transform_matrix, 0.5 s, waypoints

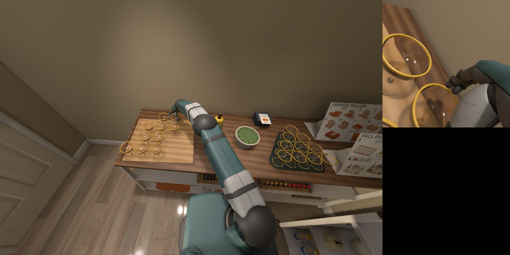R 736 378 111, 0 0 -100, 88 47 0, 96, tips 15 -9 124, 21 103 125, 4 104 126. Base. Camera 16 181 858, 63 6 -77, 10 -100 0
matrix: -0.468 0.884 -0.003 0.736 0.884 0.468 0.001 0.378 0.002 -0.002 -1.000 0.111; gripper: 0.096; thumb: 0.015 -0.009 0.124; index: 0.021 0.103 0.125; middle: 0.004 0.104 0.126
base: 0.000 0.000 0.000

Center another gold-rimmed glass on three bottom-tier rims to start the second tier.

matrix: -0.469 0.883 -0.002 0.736 0.883 0.469 0.003 0.379 0.003 0.000 -1.000 0.111; gripper: 0.085; thumb: 0.015 -0.002 0.125; index: 0.021 0.096 0.126; middle: 0.004 0.100 0.126
base: 0.000 0.000 -0.001
